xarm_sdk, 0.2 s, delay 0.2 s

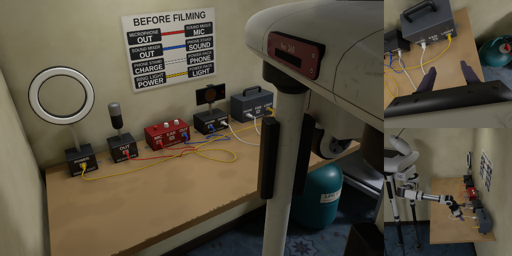R 796 -181 168, 43 32 -85, 39 -91 -14, 59. Base. Camera -315 352 583, 90 -5 -44, -9 -99 -7
arm.set_servo_cartesian([795.8, -180.9, 167.8, -170.3, -30.8, 18.2])
arm.set_gripper_position(460)
base.move(0.0, 0.0, 0.0)

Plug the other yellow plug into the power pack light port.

finish()
